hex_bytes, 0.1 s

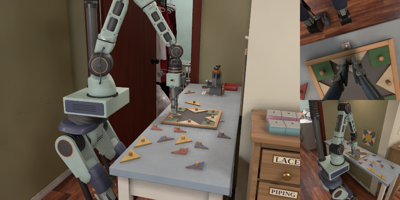R 117 424 1365, 0 100 0, 32 0 95, 11. Base. Camera 461, 0 27 96, 100 0 0

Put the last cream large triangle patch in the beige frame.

800800800800800800CCD800800800
